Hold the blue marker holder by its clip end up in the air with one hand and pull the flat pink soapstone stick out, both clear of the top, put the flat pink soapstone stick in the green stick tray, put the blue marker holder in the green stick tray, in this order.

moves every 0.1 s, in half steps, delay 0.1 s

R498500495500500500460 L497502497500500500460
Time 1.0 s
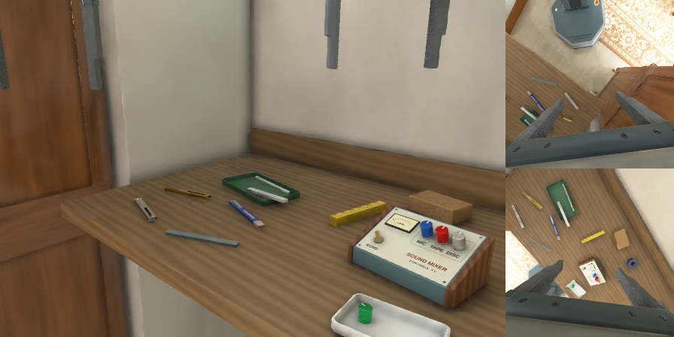C516 R545506402500600500600500502128e572419321 L423514409500600500400500498128e343467378

R498506493502498501460 L504506500500496500460e529496507
R494510483508498501460 L513512501501492498460e534484507
R492522465518494503460 L532524506502482494460e543492511
R495538448528490505460 L555540518503472493460e566508517
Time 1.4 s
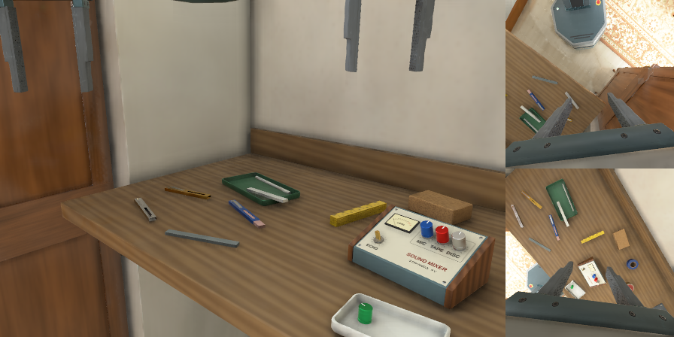C516 R545508401500600502600500503065e574420320 L425515410500600500400500495072e344466378

R497552437536488506486 L577554528502462490478
R497562430541486510500 L590562533500456489500
R494558438539486511500 L580554532499460491500
R490544453531488510500 L558538523498468493500
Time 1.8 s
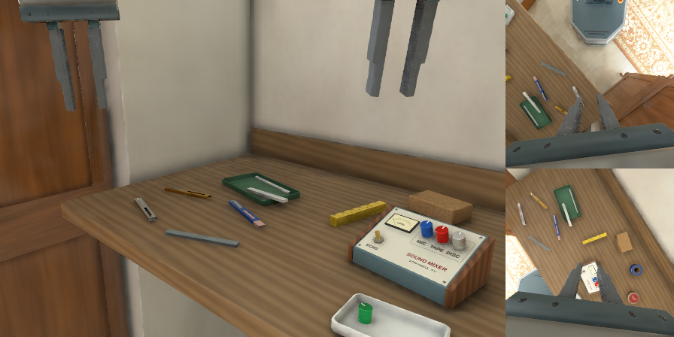C516 R546516391496597522600502510036e586430304 L437523415504600501403504475035e352468380

R490532466521492506500 L537526515498478495500
R492524471516494504500 L526520510500482496500
R495522470512496503500e531620469 L524518510500484496500
R497522469512496503500e528670477 L525516508500486496500
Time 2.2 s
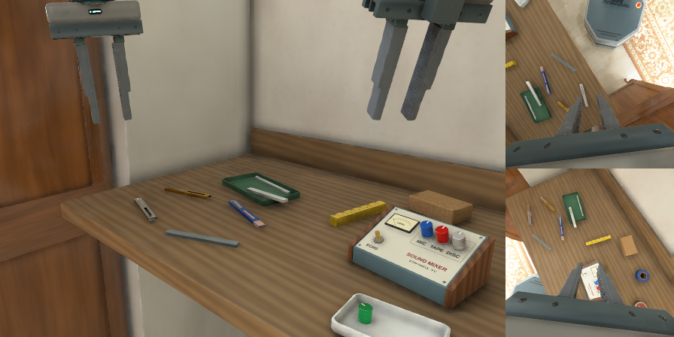C516 R544521386491593535599504515036e596451291 L444528418507600500408506462035e358471381

R493524474514494503500e517714490 L525516508498486495500e545514505
R487532480513492505500e500728500 L524518510498484495500e553516508
R480538479513490505500e484704498 L526518510496482494500
R476544478513490505500 L526518510495482496500
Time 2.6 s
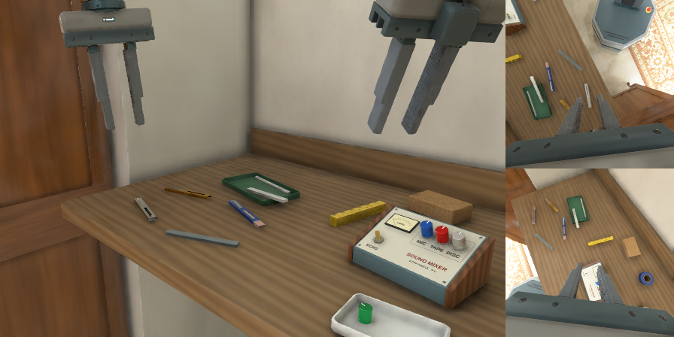C516 R544524383488591541598505518036e600483288 L448530419509600500411508455035e362473382

R475544475514490503500 L524518510496482494500
R473544481512490503500 L524518510496480494500
R461544495504490500500 L526520510494478493500
R449544510496488499500 L528520511492476493500
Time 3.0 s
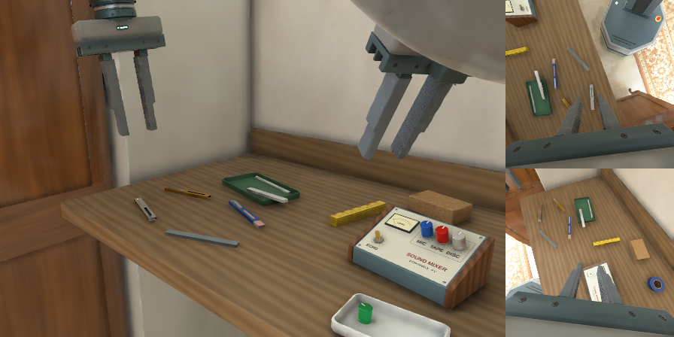C516 R540532380482587547597506525036e596508285 L453533422512599498417509445035e365475382

R443542520493486497500e506460550 L527520513492476493500
R448536523491488496500e499472562 L522516511493478491500
R456526524489492496500e492496570 L517512507495482491500
R463516522490494494500e477524579 L513510505495484491500
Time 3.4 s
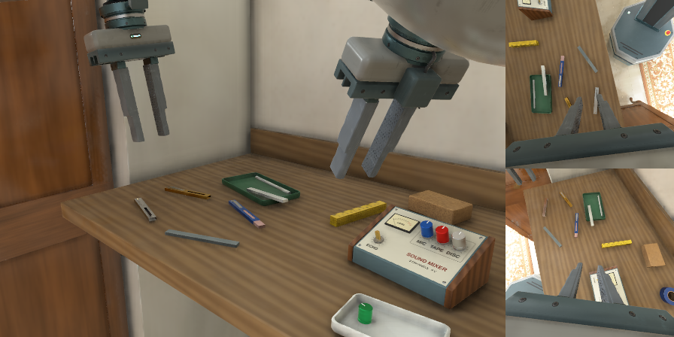C516 R532539383481589542595506532036e596504291 L457536424517598495425509434035e369478383

R463512522490494494500e471542579 L511510504494486493500
R464512525490494494500e461556583 L509510504494488493500
R464512525489494496500 L509508504494488493500
R460514530485494494500 L511508504494486493500
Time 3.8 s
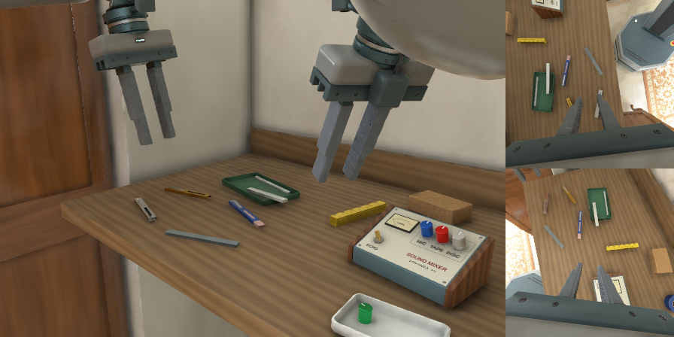C516 R526541387483592536594504534036e593508304 L460537425521598493431509428035e371480383

R447516541480494490500 L514510508491480490500
R432520557474492485500 L518512509486474486500
R416526570467490480500e395526669 L519514512484468481500
R410530576464488477500e392486670 L518514514484464476500
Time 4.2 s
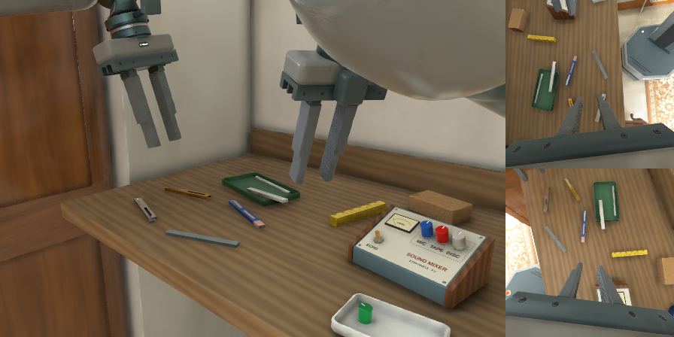C516 R518545395486596524593504537036e582517322 L462539427527596490441509420035e371483382

R414542571466490478500e409458645 L515510512482464474500
R426558563471492480500e426450613 L511508511481464471500
R445574547480494486500e452456572 L506504511482464469500
R465584529488496491500e472476538 L505502509482464469500
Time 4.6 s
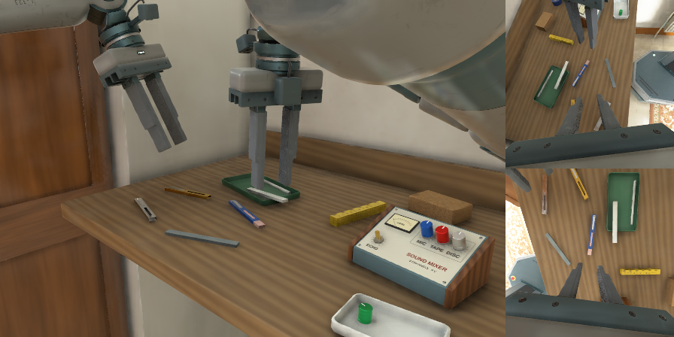C516 R505552407497600504591501542036e566513348 L465541429543589487459507409035e368489382

R483574515495498496500e489496513 L501500509483466467500
R492558503 L499498508485466466500
R496536499 L495496507486468464500
L493494506488470465500
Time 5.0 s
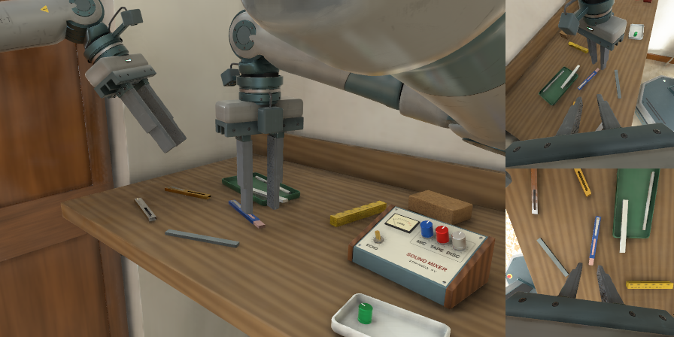C516 R502563410500600500590500544036e562510353 L466541431560579489478503402035e360497380

L492494503490476470500
L493496502494482478500
hold
L496500499498494493500
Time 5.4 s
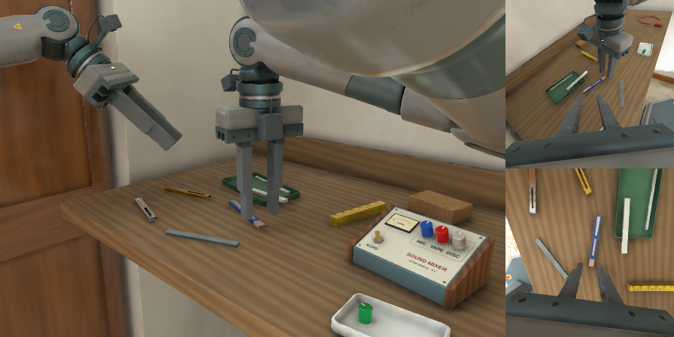C516 R502565410500600500590500543036e563511352 L465540432573569494492500400035e352505377

L499500497
hold
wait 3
R495500496 L496500494
R493500495
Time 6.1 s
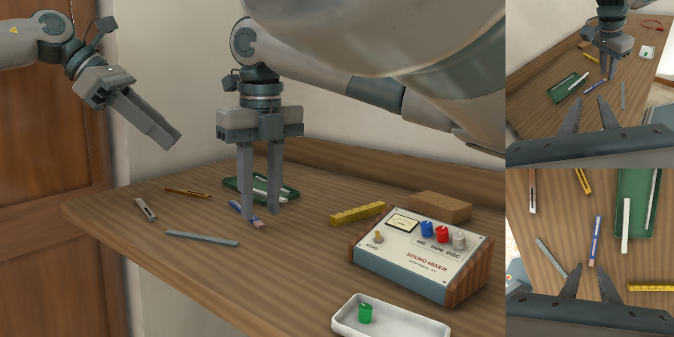C516 R502565410500600500590500543036e563511352 L465540433574567495493500400035e350507376

L496500494
hold
hold
hold
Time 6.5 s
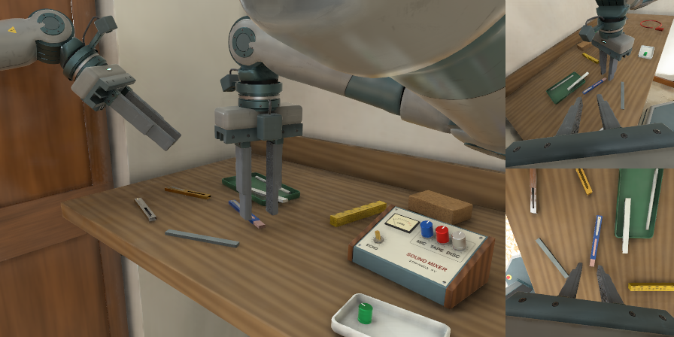C516 R502565409500600500590500543036e563511352 L465540432574567495493500400035e350507376

R498500499
R499502502 L497500497
R500504504
R500506504498498499500
R500508504
R500508504
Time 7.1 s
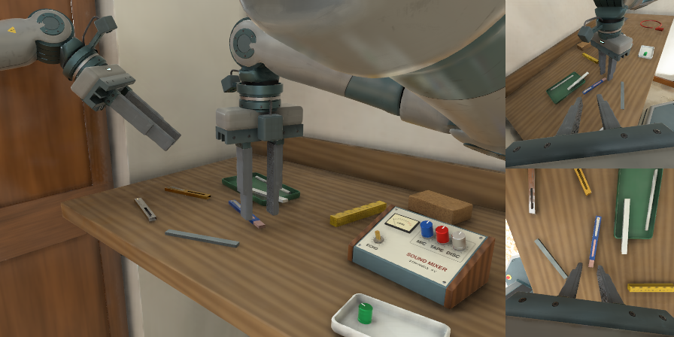C516 R502565410500600500590500544036e562511352 L465540432574567495493500400035e350507376

R499508502
R498510499
R499512497
R499512497
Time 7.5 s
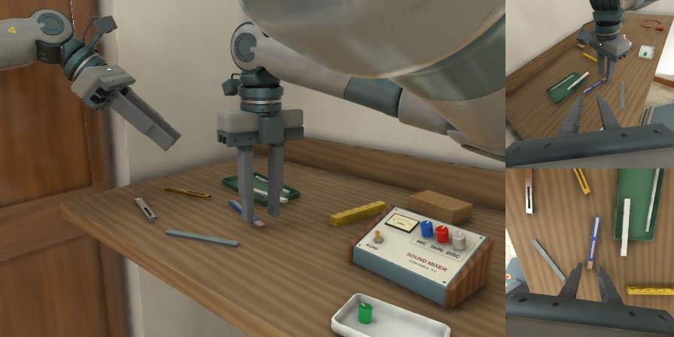C516 R503567411500600499590500544036e562512353 L465540432574567495493500400035e350507376

R499512497
R496512499
R496512499
R496512499
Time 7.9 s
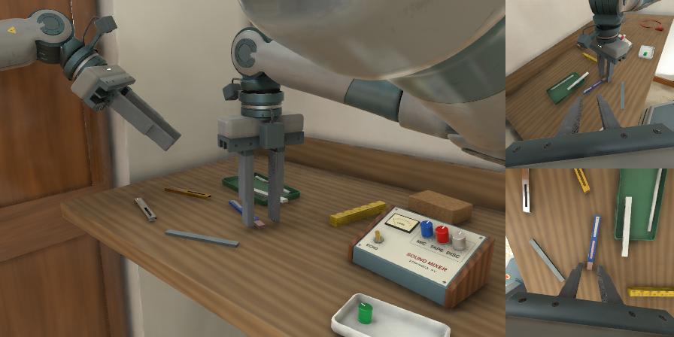C516 R503569411500600499590500544036e562513352 L465540432574567495493500400035e350507376

R497510497
R497510497
R497508497
R497508497
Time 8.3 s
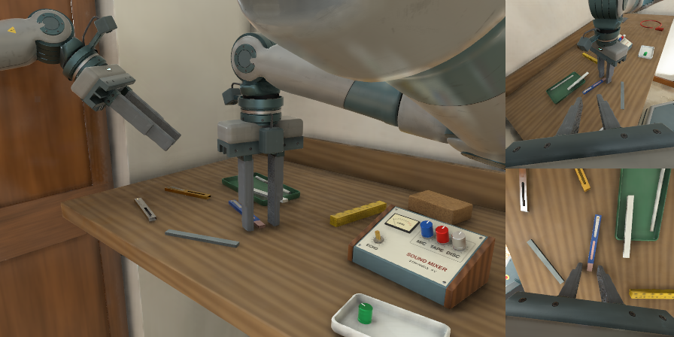C516 R503571411500600499590500544036e562513352 L465540432574567495493500400035e350507376

R499510497
R499500497 L498500495
hold
hold
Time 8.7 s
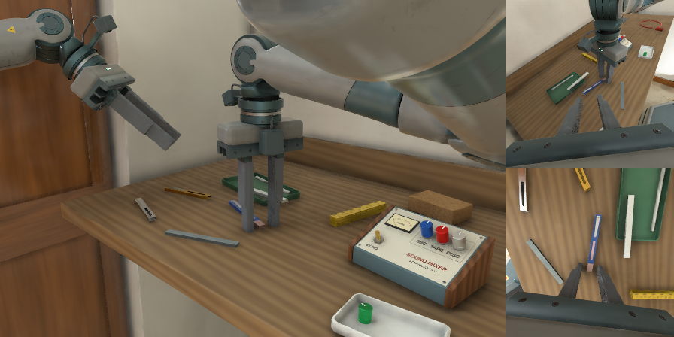C516 R503571411500600500590500544036e562514352 L465540432574567495493500400035e350507376

hold
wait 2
R496500499
R496498499501500498464
hold
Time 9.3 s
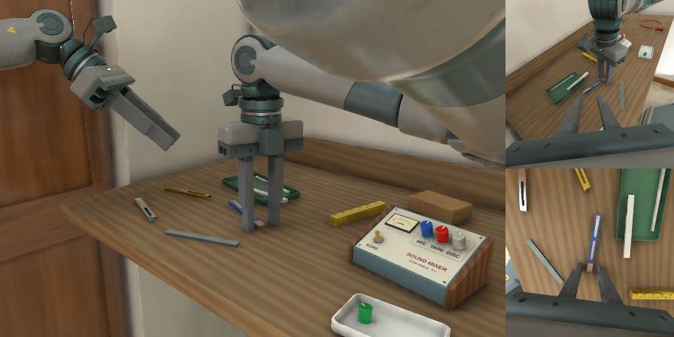C516 R503571411500600499590500544036e562514352 L465540432574567495493500400035e350507376

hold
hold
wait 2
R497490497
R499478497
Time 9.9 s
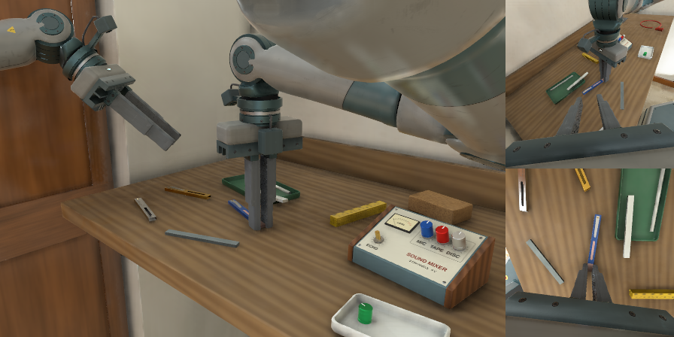C516 R503571411501600500590499544011e562514352 L465540432574567495493500400035e350507376

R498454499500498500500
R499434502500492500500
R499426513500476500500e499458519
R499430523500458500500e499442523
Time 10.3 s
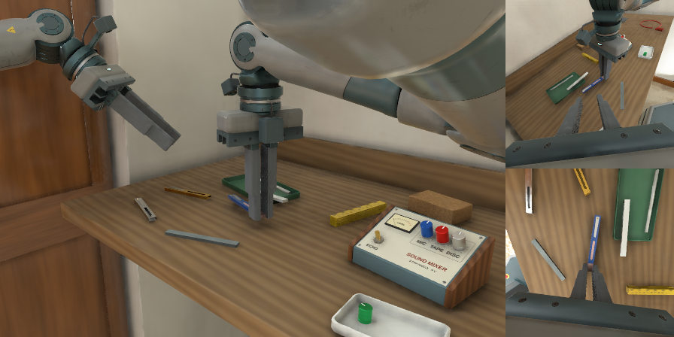C516 R503566411501600500589500545011e562511353 L465540432574567495493500400035e350507376

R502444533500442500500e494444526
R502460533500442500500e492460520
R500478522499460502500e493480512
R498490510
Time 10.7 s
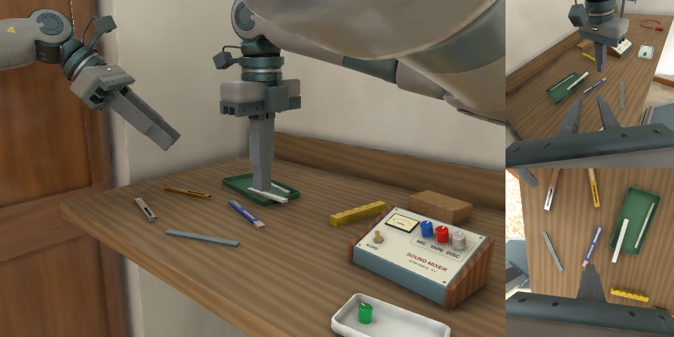C516 R503555416500600500574500567000e561502357 L465540432574567495493500400035e350507376

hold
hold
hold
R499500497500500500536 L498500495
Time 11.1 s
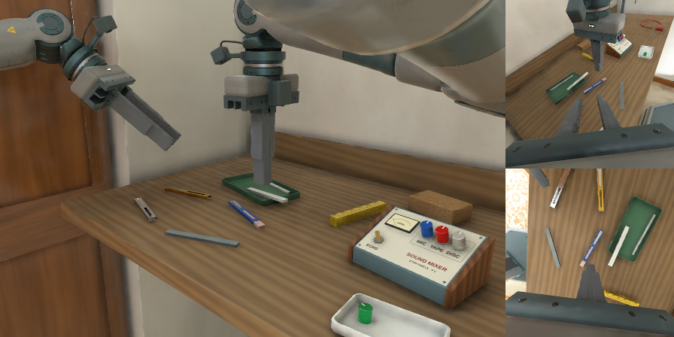C516 R503554418500600500568501574000e561501357 L465540432574567495493500400035e350507376

R498504495500504500500
R499508491500508500500
R497518486500516500500
R497526481500524500500
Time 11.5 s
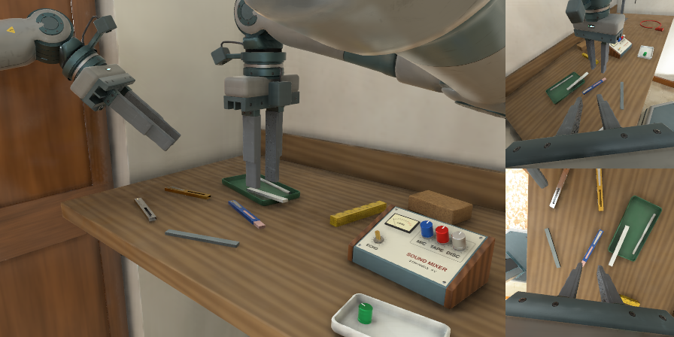C516 R504554417500600500569501572036e561501357 L465540431574567495493500400035e349507376

R494536476501532498500
R495540474501536498500
R494540472501536498500
R495538474500534500500
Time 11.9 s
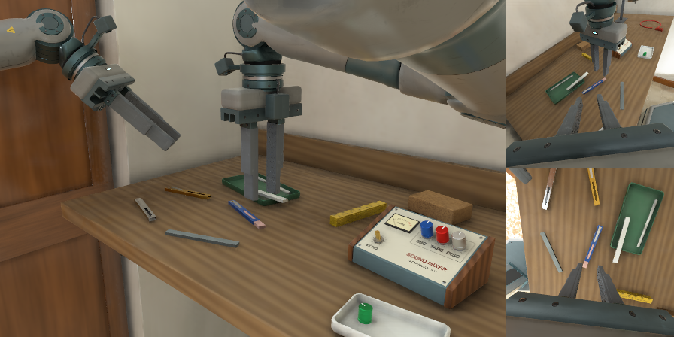C516 R503559414500600500579500561036e562504355 L465540431574567495493500400035e349507376

R495528479502528501500
R497520486500520500500
R497510490
hold
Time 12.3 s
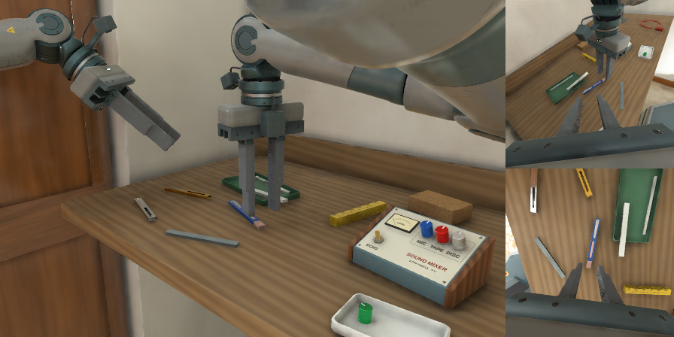C516 R503564411500600500588500547036e563508353 L465540431574567495493500400035e349507376

hold
hold
R497502497
R497504497
R497508497
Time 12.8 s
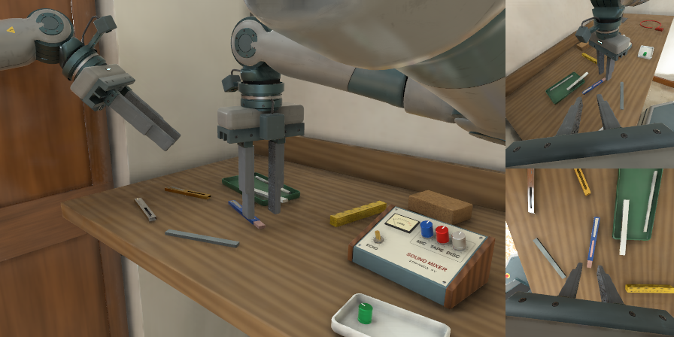C516 R503565411500600500589500545036e563508353 L465540431574567495493500400035e349507376

R495510496500502500500
R495510496
R494510498
R496512499
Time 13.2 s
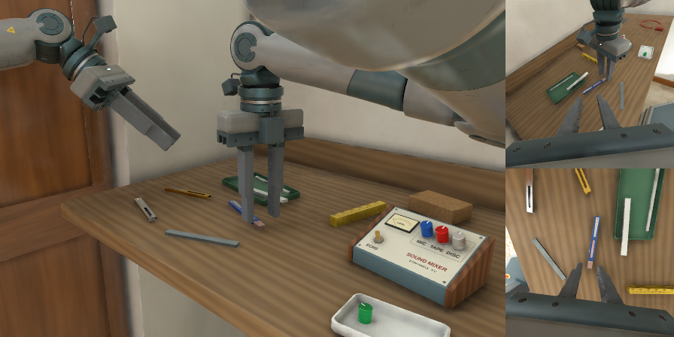C516 R503567411500600500590500544036e563509353 L465540431574567495493500400035e349507376

R496512499
R499514497
R499514497
R499514497
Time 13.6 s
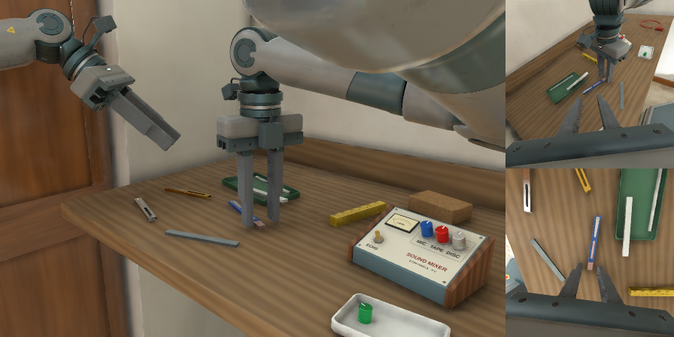C516 R502569411500600500590500544036e563510353 L465540431574567495493500400035e349507376

R497512497
R497510497
R497510497
R496510499
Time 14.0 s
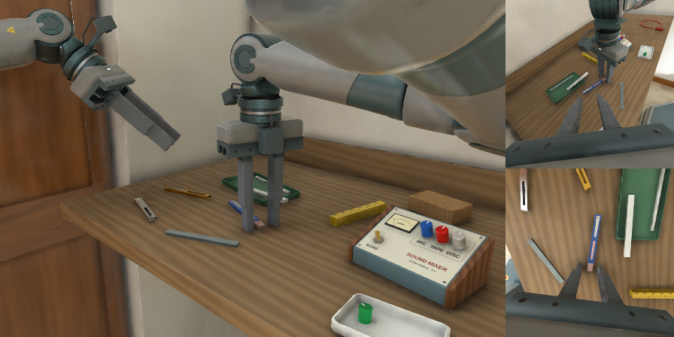C516 R503571411500600500590500544036e563511352 L465540431574567495493500400035e349507376

R496510499
R499500497 L498500495
hold
hold
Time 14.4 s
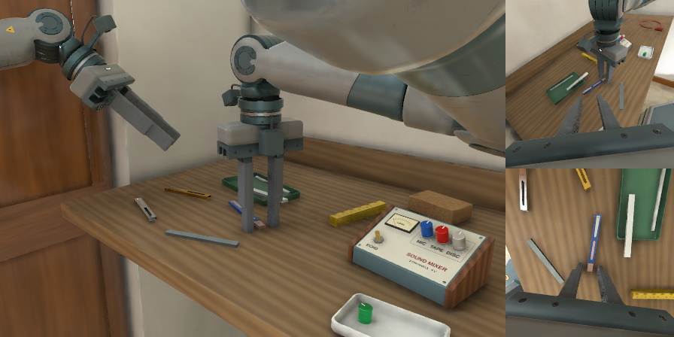C516 R503571411500600500590500544036e563511352 L465540431574567495493500400035e349507376

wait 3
R496500499
R496498499500500500464
hold
hold
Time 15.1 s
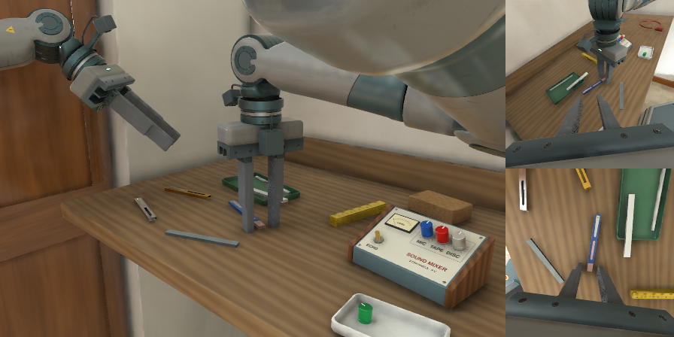C516 R503571411500600500590500544028e563511352 L465540431574567495493500400035e349507376

hold
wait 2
R497490497
R497478497
R498454499502498501500
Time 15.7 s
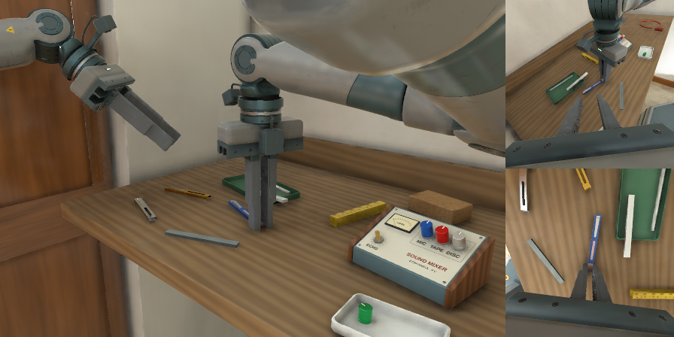C516 R503571411500600500590500544011e563511352 L465540431574567495493500400035e349507376

R499434502500492500500
R499426513500476500500
R499430523500458500500
R499444534500442500500
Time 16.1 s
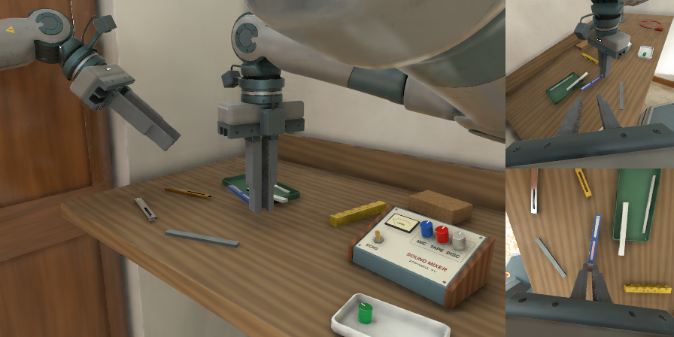C516 R503562411500600500588500548011e563507354 L465540431574567495493500400035e349507376

R502456539500434500500
R502464544503432499500
R502468544503430499500
R503470542503430499500
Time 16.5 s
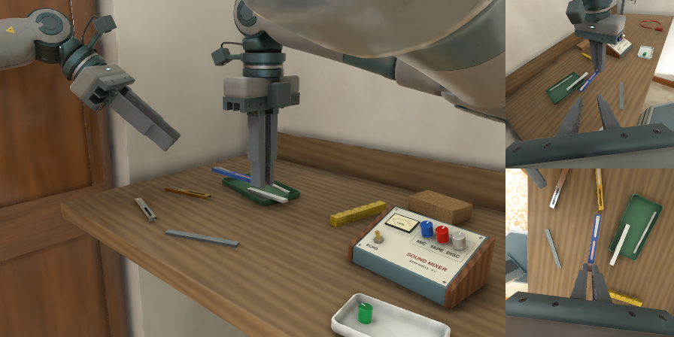C516 R503554418500600500566501575011e561501357 L465540431574567495493500400035e349507376

R503470542502430501500
R502472539500432500500
R502474539500436500500
R501478530503448499500
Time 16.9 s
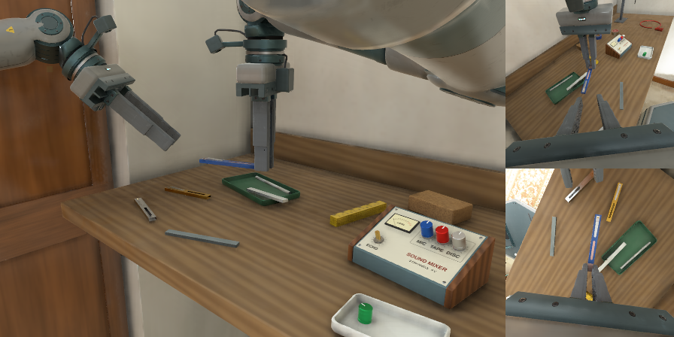C516 R504549425499600500533500595011e558497361 L465540431574567495493500400035e349507376

R500484522503462499500
R498490510502478501500
hold
R498498499
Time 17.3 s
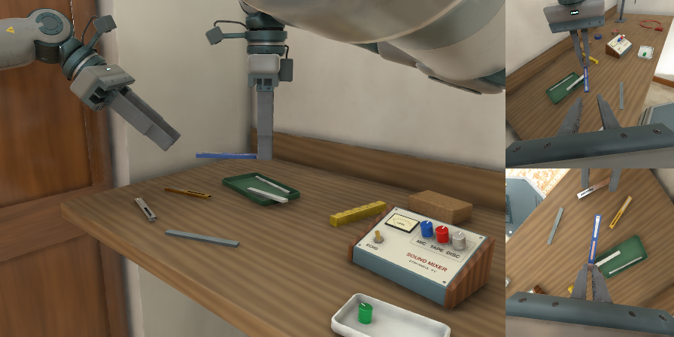C516 R505546430500600500508500600011e556495363 L465540431574567495493500400035e349507376

hold
hold
hold
L507506498
L522512500
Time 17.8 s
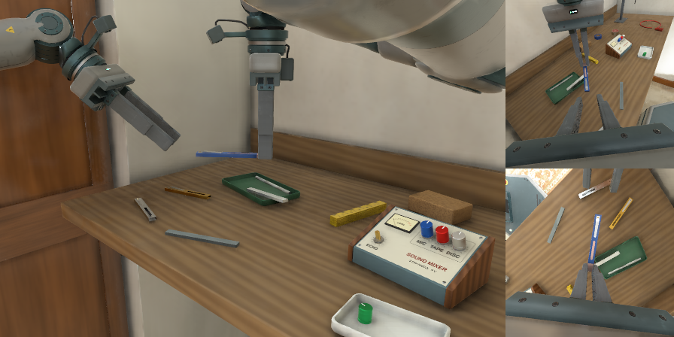C516 R505546430499600500507500600011e556495363 L465540431574567495493500400035e349507376

L544522502
L561530505
L566528502
L558522499
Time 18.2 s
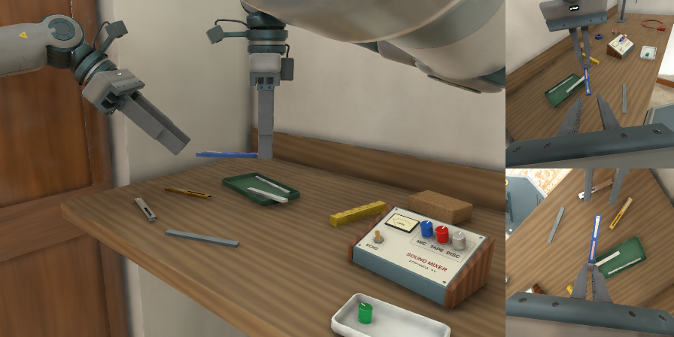C516 R505546430499600500507500600011e556495363 L470542432574567495493500400035e355508376

L542512497
L527506496500500500465
hold
hold
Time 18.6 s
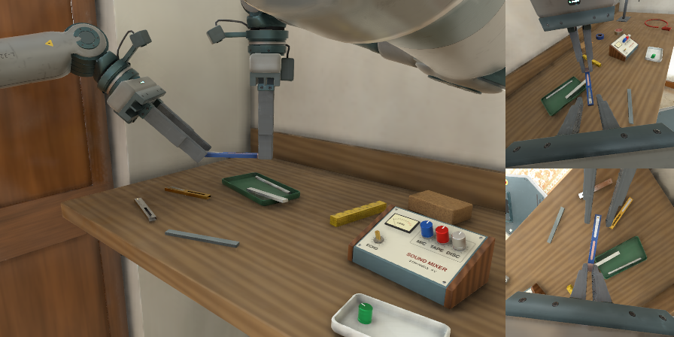C516 R505546430499600500507500600011e556495363 L479545432574567495493500400018e362509377

hold
hold
R501500496
R513500494
R537500493
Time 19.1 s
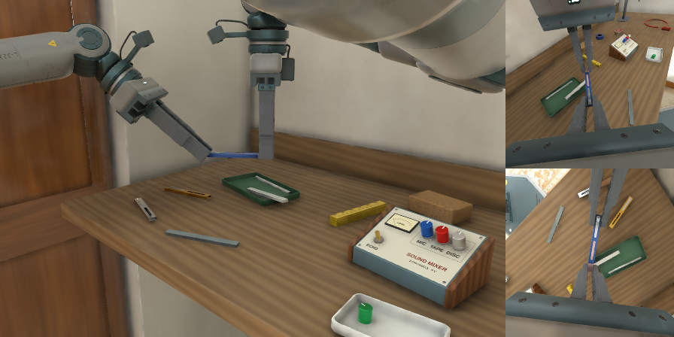C516 R505546430500600500507500600011e556495363 L479546432574567494493499400013e363508377

R559500491e530496478
R578500492 L494500498
R590500490
R592500491
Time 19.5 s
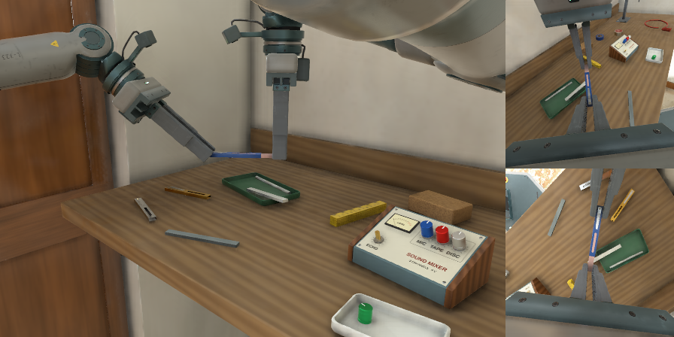C516 R513546429499600500507500600011e561494360 L480546432574567494493500400013e364509378

R590500490
R590500490
R585500493501502498500
R556504505503518497500
